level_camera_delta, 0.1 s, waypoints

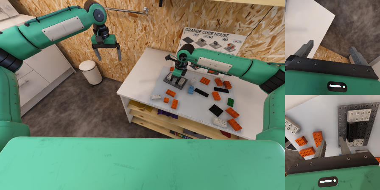R 222 488 455, 0 100 1, 51 -1 86, 40. L -192 338 495, 0 100 0, -100 0 1, 110. Base. Camera 573, 0 82 57, 100 0 0

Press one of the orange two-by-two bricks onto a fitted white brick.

R487504474499503500499 L500500500500500500500 B500501500
